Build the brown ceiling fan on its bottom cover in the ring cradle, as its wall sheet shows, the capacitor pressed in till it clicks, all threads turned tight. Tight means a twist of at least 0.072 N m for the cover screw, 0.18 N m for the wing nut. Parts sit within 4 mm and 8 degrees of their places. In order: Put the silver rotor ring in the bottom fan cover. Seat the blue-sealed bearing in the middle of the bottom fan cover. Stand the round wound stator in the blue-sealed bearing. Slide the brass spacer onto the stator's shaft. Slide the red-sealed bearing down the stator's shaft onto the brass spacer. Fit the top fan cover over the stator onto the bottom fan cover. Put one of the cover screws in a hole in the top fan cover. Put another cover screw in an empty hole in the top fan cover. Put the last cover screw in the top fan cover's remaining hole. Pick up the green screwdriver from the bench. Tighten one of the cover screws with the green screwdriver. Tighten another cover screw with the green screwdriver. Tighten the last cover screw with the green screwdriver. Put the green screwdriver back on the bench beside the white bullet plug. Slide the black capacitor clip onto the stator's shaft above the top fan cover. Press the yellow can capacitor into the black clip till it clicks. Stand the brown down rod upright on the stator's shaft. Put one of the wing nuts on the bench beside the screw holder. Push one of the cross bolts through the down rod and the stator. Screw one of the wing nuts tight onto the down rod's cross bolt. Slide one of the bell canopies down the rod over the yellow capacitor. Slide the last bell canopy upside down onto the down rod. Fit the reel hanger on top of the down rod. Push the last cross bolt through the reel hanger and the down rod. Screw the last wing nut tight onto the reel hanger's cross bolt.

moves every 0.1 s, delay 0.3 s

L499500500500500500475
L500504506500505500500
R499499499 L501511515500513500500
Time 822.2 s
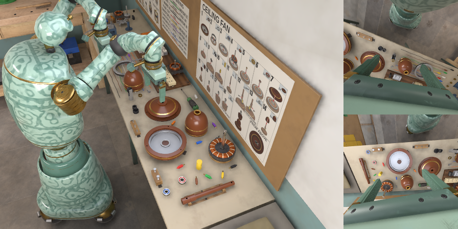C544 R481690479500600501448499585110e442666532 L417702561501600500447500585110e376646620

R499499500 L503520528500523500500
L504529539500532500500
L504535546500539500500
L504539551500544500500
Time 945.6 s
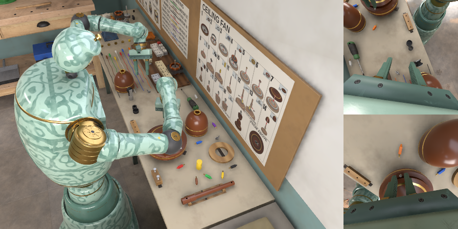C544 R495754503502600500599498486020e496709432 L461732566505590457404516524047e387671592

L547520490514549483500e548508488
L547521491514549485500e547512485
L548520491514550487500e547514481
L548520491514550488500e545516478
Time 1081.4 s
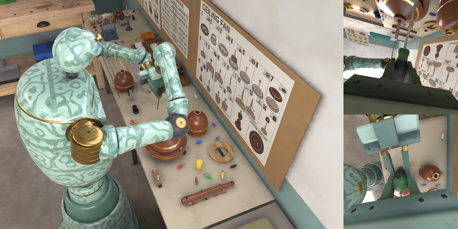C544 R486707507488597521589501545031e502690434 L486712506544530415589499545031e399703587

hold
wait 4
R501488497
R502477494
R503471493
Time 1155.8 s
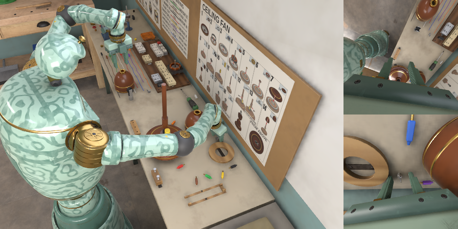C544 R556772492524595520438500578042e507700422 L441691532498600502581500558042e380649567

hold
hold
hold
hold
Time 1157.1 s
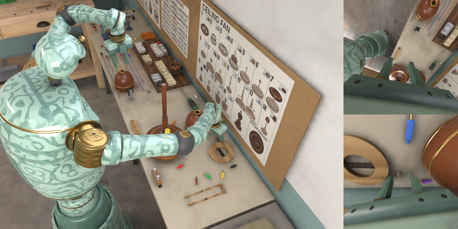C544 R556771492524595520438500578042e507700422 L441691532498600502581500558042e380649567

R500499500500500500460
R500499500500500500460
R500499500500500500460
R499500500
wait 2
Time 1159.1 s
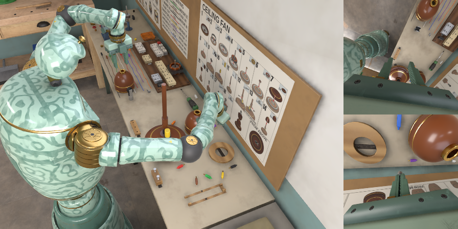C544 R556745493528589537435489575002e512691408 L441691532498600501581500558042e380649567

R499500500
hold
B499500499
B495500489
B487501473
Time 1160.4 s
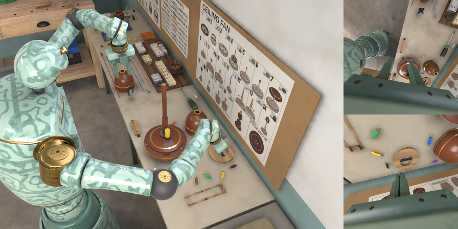C544 R551742448536587534451486586002e491691374 L446691510499600502592500539042e394649559

hold
hold
hold
hold
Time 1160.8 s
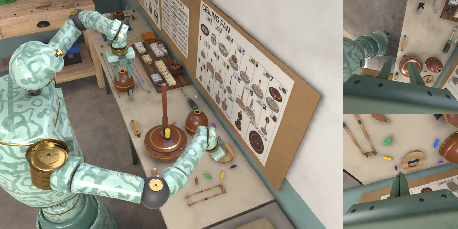C544 R549743442537587532454487588002e485691367 L447691508499600502593500536042e397649556

hold
R487500501499498500500
R473500502499496500500
R457501504498494500500
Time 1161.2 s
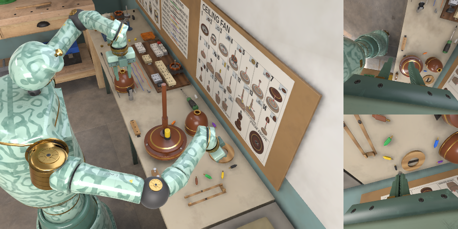C544 R549743442537587532454487588002e485691367 L446691508499600502593500536042e397649556

R446502505498492500500
R437503508497489501500
R432503510496488501500
R431503515496487501500
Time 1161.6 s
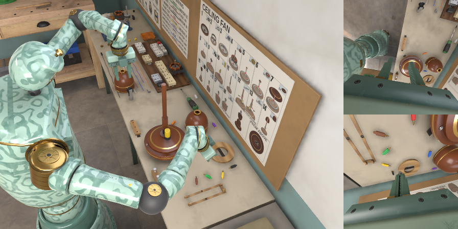C544 R536743443536587533449489585002e484691363 L446691508499600502593500536042e397649556

R432504519495486501500
R434505525495484501500
R436505531494482501500e507499534
R440505538494481501500
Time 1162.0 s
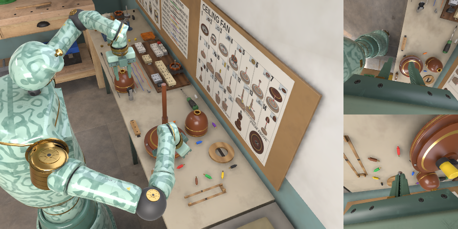C544 R509745448530589534435493576002e483691359 L446691508499600502593500536042e397649557

R444504543494480500500
R447505547496479500500
R452505550497478500500
R461505555498477501500
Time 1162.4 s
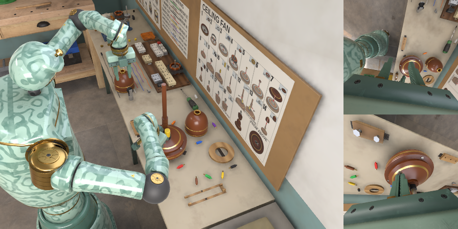C544 R484747463521592533418498557002e485692372 L446691508499600502593500536042e397649556

R471505561498477501500
R489505565498479500500
R504506565499481500500
R513514557500484500500
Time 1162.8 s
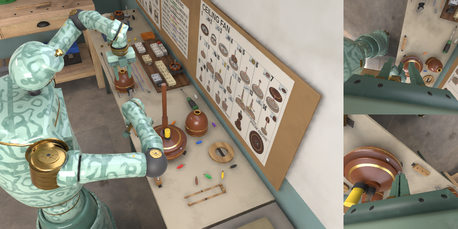C544 R465750488508594532403500525002e481694402 L446691507499600502593500536042e397649556

R514523545500488500500
R511528526501493499500
R506527511
R503523502
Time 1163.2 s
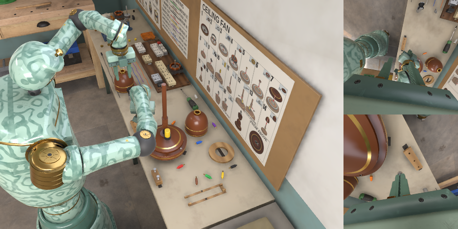C544 R467755510500595531400499503002e473697419 L446691508499600502593500536042e397649556

R502517500
R501509499500500500500
hold
R500500499
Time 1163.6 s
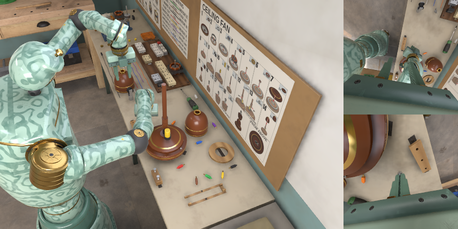C544 R469765514499595531400500498002e465702426 L446691507499600502593500536042e397649556

hold
hold
hold
hold
R500500499
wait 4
R500501499
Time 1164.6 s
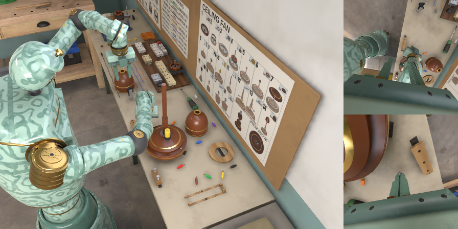C544 R470767514499595531400500498002e465704426 L446691508499600502593500536042e397649556

R500503500
R499503500
R499503500
R500503499
R500503499
R500502500
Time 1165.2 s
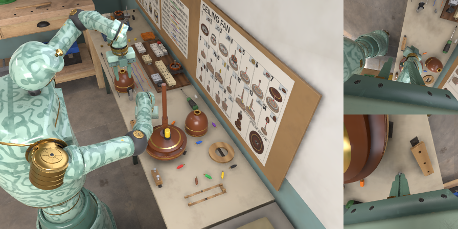C544 R470768514499595531400500498002e464705426 L446691508499600502593500536042e397649556

R500503500
R499503500
R499503500
R500502500
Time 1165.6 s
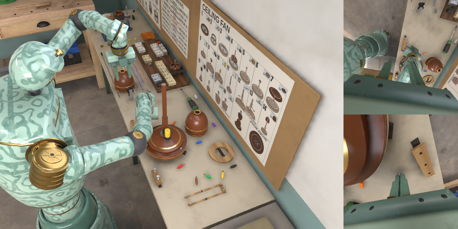C544 R470770514499595531400500498002e464705426 L446691508499600502593500536042e397649556

R500502500
R499503500
R499503500
R500499499
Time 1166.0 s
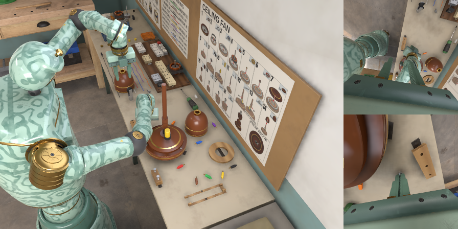C544 R470771514499595531400500498002e463706427 L446691508499600502593500536042e397649556

hold
hold
R499500500
hold
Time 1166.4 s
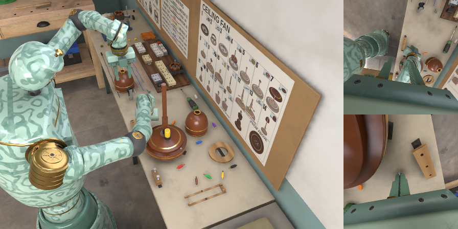C544 R470771514499595531400500498002e463706427 L446691508499600502593500536042e397649556

hold
R500499499500500500516
hold
hold
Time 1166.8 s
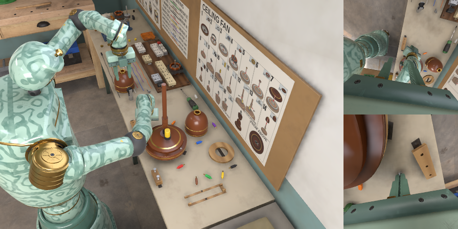C544 R470771514499595531400500498002e463706427 L446691508499600502593500536042e397649556

R499500500
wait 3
R500489500 L503510500500502500503
R500477498 L507522501500503500500
R499468491 L511535502500505500500
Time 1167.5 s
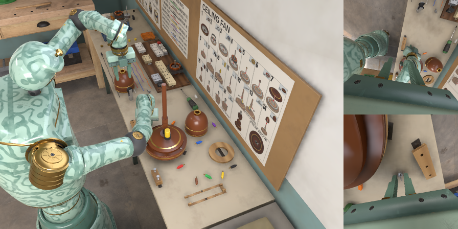C544 R470771514499595531400500498018e463706427 L446691508499600502593500536042e397649556

R498464481 L514543502499506499500
R497464466 L517551503499508499500
R496467453 L519556503499509499500
R495471445 L520560503500509499500
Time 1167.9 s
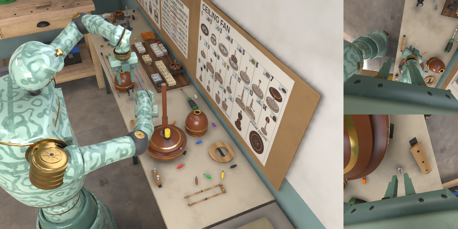C544 R469763513499595531400500499018e467703424 L449700508499600502595501532045e399655557

R495474444 L520560503500508499500
R495478449 L520560504499508499500
R495482456 L520558504499509499500
R496486466 L518554503500508499500
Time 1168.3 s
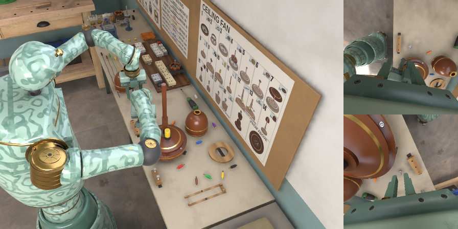C544 R468749496500595532400500499018e479697407 L457723510499600501598501521045e404672558

R497489474 L515546503500507498500
R498492482 L512536502500505498500
R498494487 L509527502500504499500
R499496492499500500500 L507519501500503499500
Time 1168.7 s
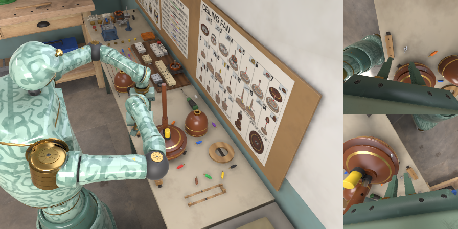C544 R466741476500595532400500498018e485691389 L466749511499600500600501508045e408692553

L505513501500502499500
L502507501
R499500500
hold
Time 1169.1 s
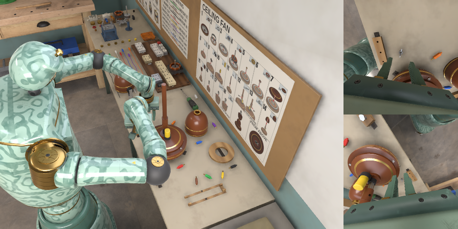C544 R465739472500595532400500499018e486689386 L469759512499600500600501502045e409697551

hold
hold
hold
hold
L497509502500499500485
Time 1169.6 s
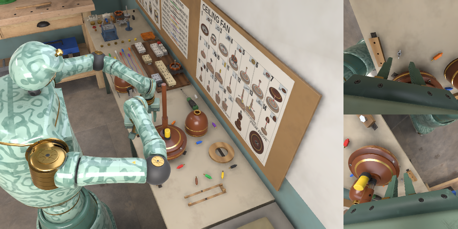C544 R465739471500595531400500499018e486689386 L470761512500600500600500502045e409699550

L495519505500498500500
L495522505500498500500
L497518503
L498514501500499499500
L499511500
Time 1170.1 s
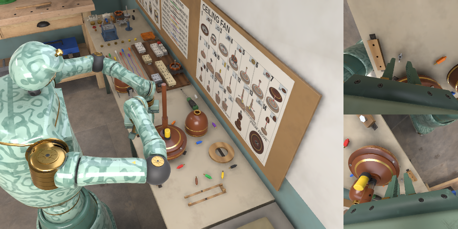C544 R465739472500595531400500498018e486689386 L468766514500600500600500503030e408701550

hold
hold
hold
L499500500
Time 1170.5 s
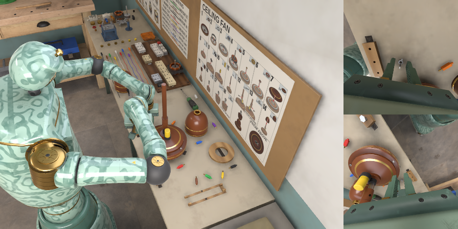C544 R465739472500595531400500498018e486689386 L468772514500600500600500504030e406704550

L500502500
L500503500
L500503499
L499503499
L499503500
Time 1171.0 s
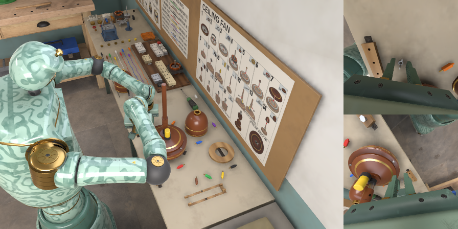C544 R465739472500595531400500498018e486689386 L468773514500600500600500504030e406705550

L500503500
L500504500
L500500500
hold
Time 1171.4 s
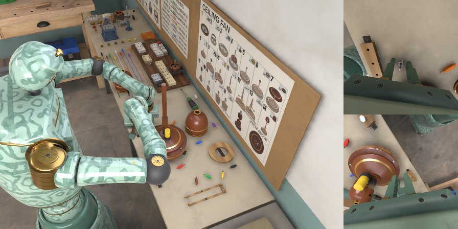C544 R465739471500595531400500498018e486689386 L468774514500600500600500504030e406705549

hold
hold
hold
hold
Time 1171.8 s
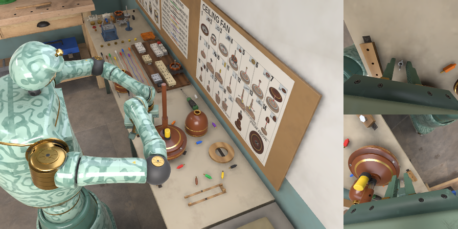C544 R465739471500595531400500498018e486689386 L468774514500600500600500504030e406705549

L499495500
L499491500
hold
L500497500
L500499500
hold
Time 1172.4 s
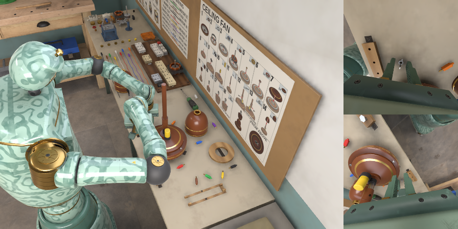C544 R465739472500595531400500498018e486689386 L468772514501600500600499504030e406704550

L499499499500500500470
hold
L500500500
hold
hold
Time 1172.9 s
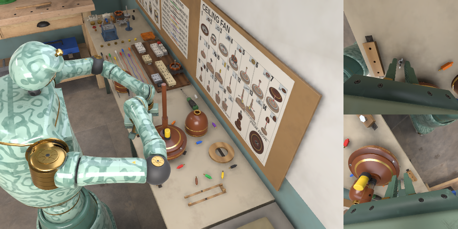C544 R465739472500595531400500498018e486689386 L468772514500600500600500504006e406704550

hold
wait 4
R504503489498501500527 L500491500
R509506478496502500500 L500483500
R514509465493504500500 L500480500
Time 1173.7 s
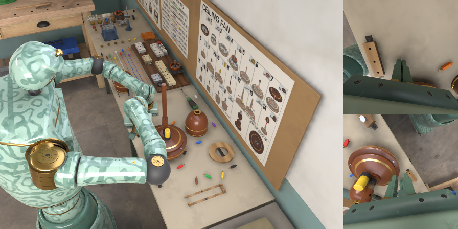C544 R465739471500595531400500498018e486689386 L468772514500600500600500504002e406704550

R517512456491505500500 L499485500
R520515447489505501500 L500491500
R523517443488506501500
R521516445488506501500
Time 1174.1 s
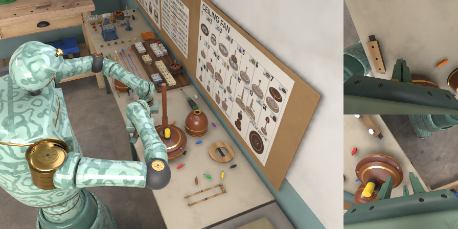C544 R469741463500597526400500501045e486688380 L468766514501600500600499504002e406701551

R519513452490505501500
R515510463492504500500
R511508472493503500500
R507505480495502500500
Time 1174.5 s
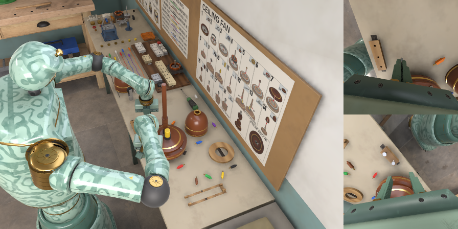C544 R477748441501599511400500510045e485687364 L468764514500600500600500504002e407700551

R505503486497501500500
R502502492
R501501497499500500500
hold
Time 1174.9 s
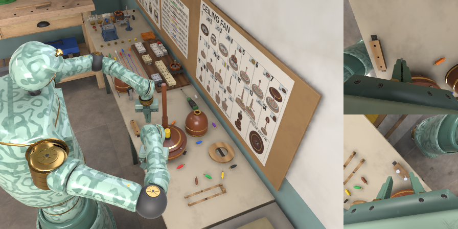C544 R482751429500600502401500514045e483686357 L468764514500600500600500504002e407700551

hold
hold
hold
hold
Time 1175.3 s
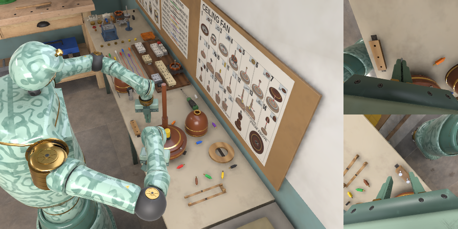C544 R483752427500600500401500514045e483686356 L468764514500600500600500504002e407700551

R501510502500496500485
R503520504500493500500
R502522504500494500500
R501518502500496500500
R500514501
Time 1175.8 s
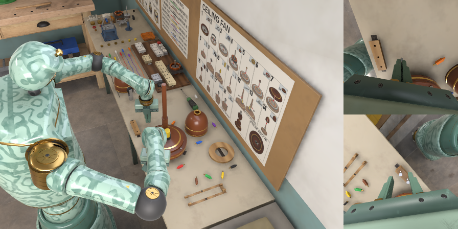C544 R483755427500600500401500511030e483687356 L468764514500600500600500504002e407700551

R499511500
R500506500
hold
hold
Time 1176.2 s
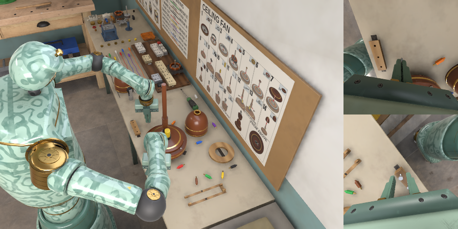C544 R484762428500600500400500506030e483692358 L468764514500600500600500504002e407700551

hold
R499499499500500500470
hold
R500499500
hold
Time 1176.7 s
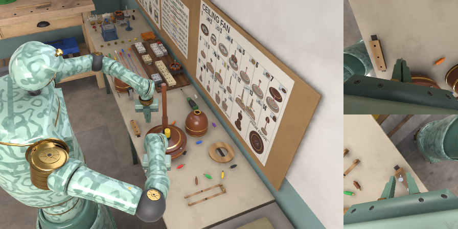C544 R484763428500600500400500506030e482693358 L468764514500600500600500504002e407700551

hold
hold
R499488500 L502497499499506495500
R499474500501500500500 L506495497499512488500
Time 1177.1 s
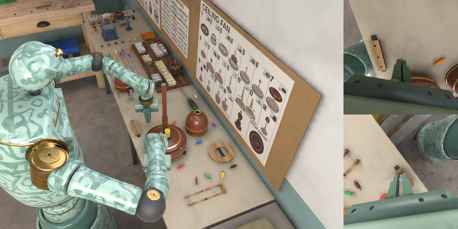C544 R484763428500600500400500506010e482693358 L468764514500600500600500504002e407700551

R499460502504496501500 L509492494498519481500
R497455506508490502500 L511489492497524476500
R494465514518479505500 L513486491499528471500
R490480521527469507500 L514485490501530467500
